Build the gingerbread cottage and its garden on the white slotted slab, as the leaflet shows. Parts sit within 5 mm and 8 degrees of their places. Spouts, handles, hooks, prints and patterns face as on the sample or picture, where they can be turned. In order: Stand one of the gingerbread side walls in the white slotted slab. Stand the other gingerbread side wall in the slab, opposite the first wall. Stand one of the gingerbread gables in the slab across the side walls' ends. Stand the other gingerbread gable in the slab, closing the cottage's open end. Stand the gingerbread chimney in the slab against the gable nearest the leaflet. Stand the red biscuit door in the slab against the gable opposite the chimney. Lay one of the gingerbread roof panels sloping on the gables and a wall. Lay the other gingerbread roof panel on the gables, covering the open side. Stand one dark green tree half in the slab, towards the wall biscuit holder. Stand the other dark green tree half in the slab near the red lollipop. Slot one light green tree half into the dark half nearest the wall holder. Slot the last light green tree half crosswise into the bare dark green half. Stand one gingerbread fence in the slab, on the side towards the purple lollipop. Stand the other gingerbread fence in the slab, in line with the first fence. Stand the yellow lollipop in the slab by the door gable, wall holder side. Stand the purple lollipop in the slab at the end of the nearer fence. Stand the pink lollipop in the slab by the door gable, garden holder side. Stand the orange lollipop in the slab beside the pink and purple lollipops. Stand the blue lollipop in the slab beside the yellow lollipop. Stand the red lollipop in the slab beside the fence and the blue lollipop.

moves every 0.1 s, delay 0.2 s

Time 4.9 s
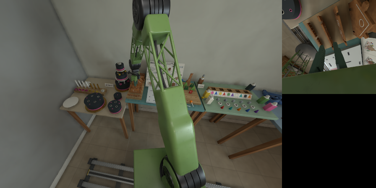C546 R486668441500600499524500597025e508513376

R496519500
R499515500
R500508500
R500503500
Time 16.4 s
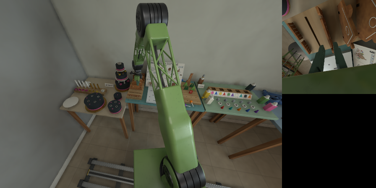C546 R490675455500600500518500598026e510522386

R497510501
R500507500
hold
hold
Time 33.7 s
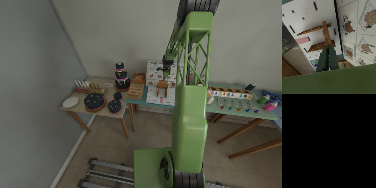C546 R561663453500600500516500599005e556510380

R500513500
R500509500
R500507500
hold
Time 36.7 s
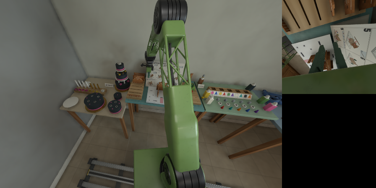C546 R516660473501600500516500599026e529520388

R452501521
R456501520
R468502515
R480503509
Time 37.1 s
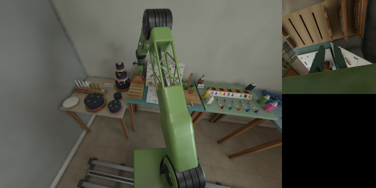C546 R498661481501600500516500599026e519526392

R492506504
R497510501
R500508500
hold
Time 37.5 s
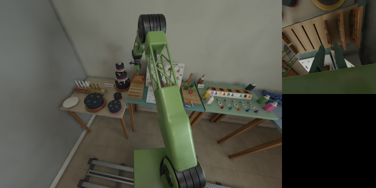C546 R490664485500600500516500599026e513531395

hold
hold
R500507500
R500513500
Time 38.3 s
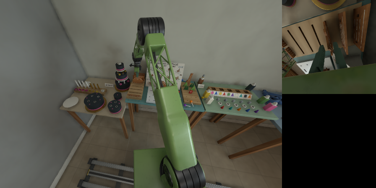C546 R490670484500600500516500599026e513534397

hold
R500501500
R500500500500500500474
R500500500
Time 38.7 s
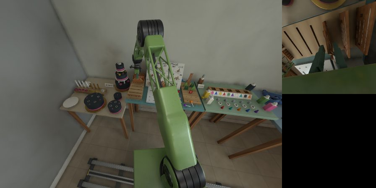C546 R490674484500600500516500599026e512536399

hold
hold
hold
hold
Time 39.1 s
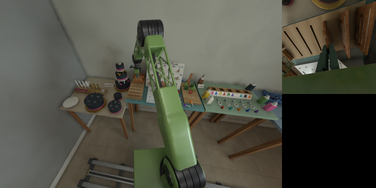C546 R490674484500600500516500599005e512536399

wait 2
R500498500
R500496500
R500492500
R500490500
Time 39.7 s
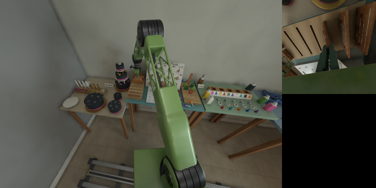C546 R490673484500600500516500599005e512536398

R500488500
R501487499
R506488494
R512489487
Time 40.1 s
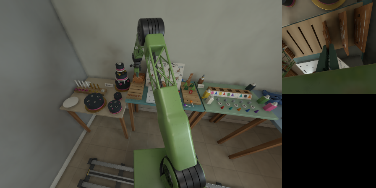C546 R490669484500600500516500599005e513533396

R522486477
R531482468
R536479463
R536480462
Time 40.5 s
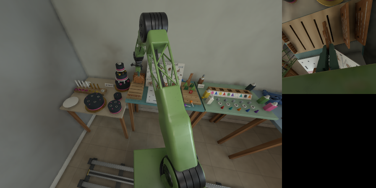C546 R497663477500600500516500599005e519523389

R537480462
R538479463
R539479464
R540481465
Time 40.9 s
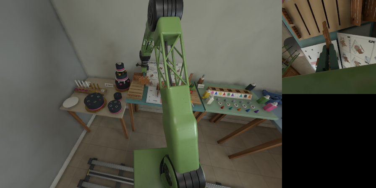C546 R513655461500600500516500599005e529509377

R543486467
R546492470
R547497470
R546500468
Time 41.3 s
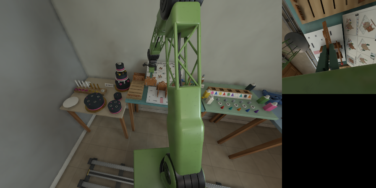C546 R529648448500600500516500599005e537501369

R544501468
R540502471
R529502479
R517504487
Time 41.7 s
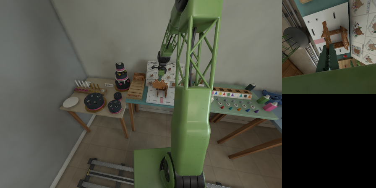C546 R549648434500600500516500599005e548495361

R507508494
R502510498
R500507500
hold
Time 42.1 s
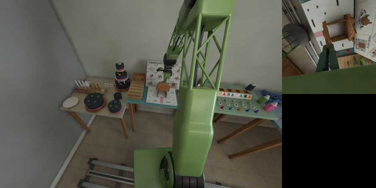C546 R557650428500600500516500599005e553494359

hold
hold
R500506500
R500512500
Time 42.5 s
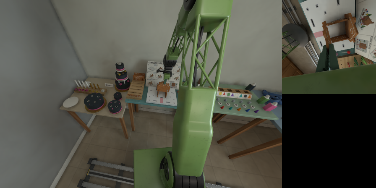C546 R557651428500600500516500599005e553495360

R500518501500499500500
R500520501
R500520500
R500517500
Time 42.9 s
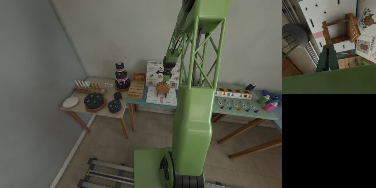C546 R557657428500600500515500599005e554498365

R500515499
R500515500
R500515500
R500513500
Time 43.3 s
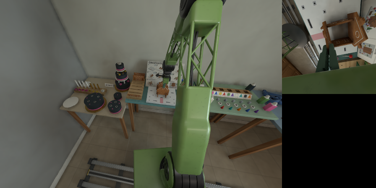C546 R557665428500600500515500599005e554502370

R500510500
R500506500
R500503500
hold
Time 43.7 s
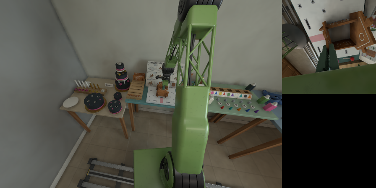C546 R557670428500600500515500599005e554504373

hold
R500501500500500500510
R500501500500500500509
hold
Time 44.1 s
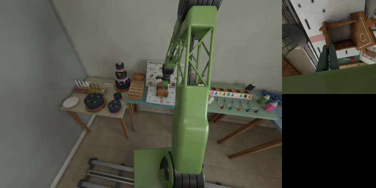C546 R557670428500600500515500599005e554505374

hold
hold
hold
hold
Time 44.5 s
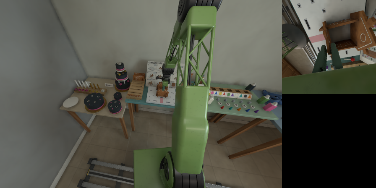C546 R557670428500600500515500599015e554505374

R500494500
R500488500500500500511
R500479500
R500474500
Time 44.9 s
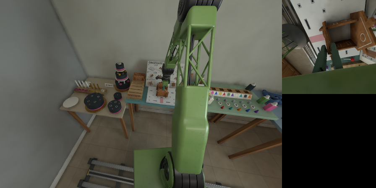C546 R557669428500600500515500599015e554503372

R500477500
R500484500
R500493500
hold
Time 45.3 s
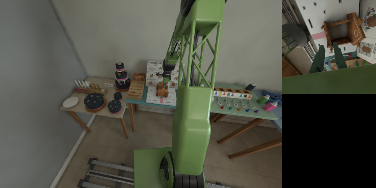C546 R558660428500600500515500599026e554499366

hold
hold
hold
B500500499
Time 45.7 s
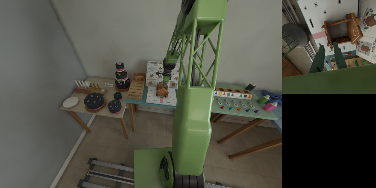C546 R557658428500600500515500599026e554498365

B501504494
B503510484
B504519472
B505527460
B507534449
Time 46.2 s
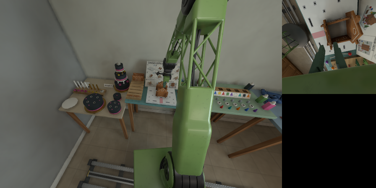C546 R558658428500600500515500599026e554498365

B506541441
B504546434
B503551428
B501554424
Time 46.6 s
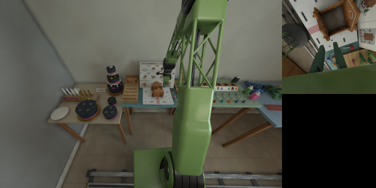C546 R558658428500600500515500599026e554498364

B498556422
B494556422
B490554423
B488550427
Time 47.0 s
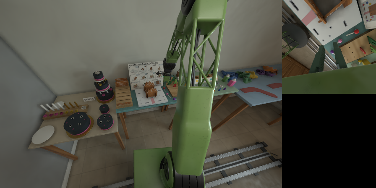C546 R557658428500600500515500599026e554498364

B487545432
B487539440
R500500500 B487533448
B488525458
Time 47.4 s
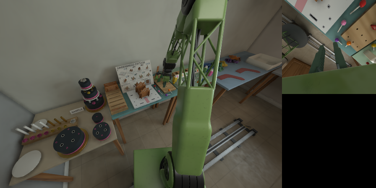C546 R557658428500600500515500599026e554498364

B490518469
B494511481
B498505492
hold
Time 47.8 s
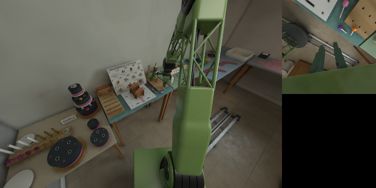C546 R557658428500600500515500599026e554498365

hold
hold
hold
hold
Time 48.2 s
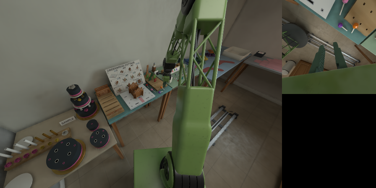C546 R557658428500600500515500599026e554498365

R498499506
R495498515
R490497528500499500500
R486497538500497500500
R483498546500493500500
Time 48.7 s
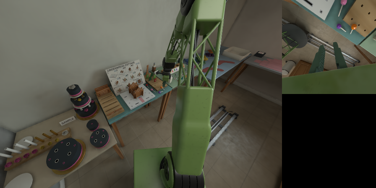C546 R556657432500600500515500599026e552500367

R483498550500489500500
R482497551500487500500
R482497551501487500500
R482497550501486500500
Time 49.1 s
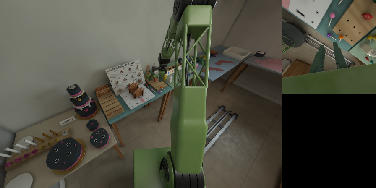C546 R549656452500600499502501600026e548508377

R482496550501486500500
R483496550500486500500
R482496550500486500500
R481496550501486501500
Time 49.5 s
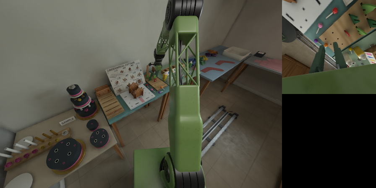C546 R542655471500600500484500599026e544515385

R482495550501486501500
R483495550501486500500
R482496550501486500500
R481496550501487500500
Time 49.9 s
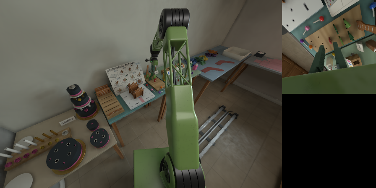C546 R533652496500600499461501592026e539531399

R482497549501488500500
R483498547500492500500
R485498542500496500500
R489500530
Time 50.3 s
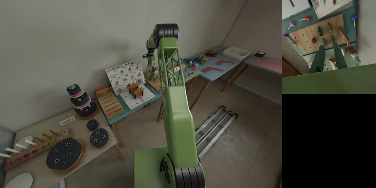C546 R526650514500600500446500584026e535544408

R493502516
R497506507
R499510503
R500507501
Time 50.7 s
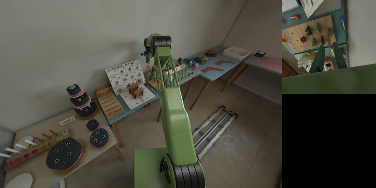C546 R521650528500600499443501582026e532560417

hold
hold
R501507500
R502513500
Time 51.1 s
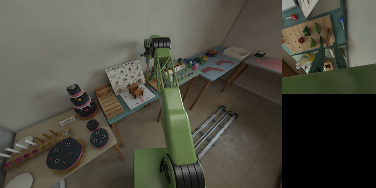C546 R521653528500600500443500582026e532561417

R502518500
R501519500
R500516500
R499511500
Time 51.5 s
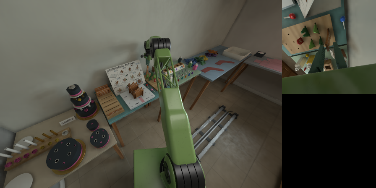C546 R521658528500600500443501582026e532563418

R500504500
R500501500
R500500500501500501474
hold
